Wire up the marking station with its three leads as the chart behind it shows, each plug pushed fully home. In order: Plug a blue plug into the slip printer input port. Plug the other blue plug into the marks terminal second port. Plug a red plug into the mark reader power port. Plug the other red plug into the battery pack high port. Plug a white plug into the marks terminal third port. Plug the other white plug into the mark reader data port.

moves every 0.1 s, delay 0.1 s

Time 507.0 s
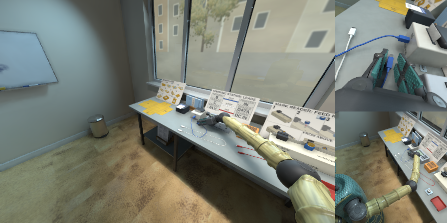C529 R576644467443557559572500569027e624605314

R500502500
hold
R500502500500501500473
hold
R499502499
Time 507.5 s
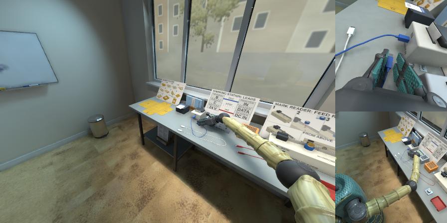C529 R576644467444557560573500568023e624606314

hold
hold
hold
R501488497499503499500
R502475494499508499500
R503469490498513499500
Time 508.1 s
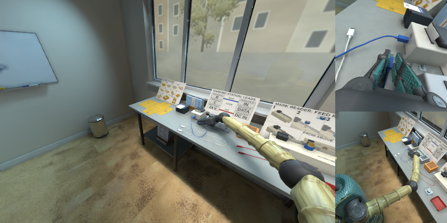C529 R576641466447558562576500565015e626604312

R502475487496515499500
R501483486495517498500
R501488486495517498500
R501490485495517498500
R501491486494518499500
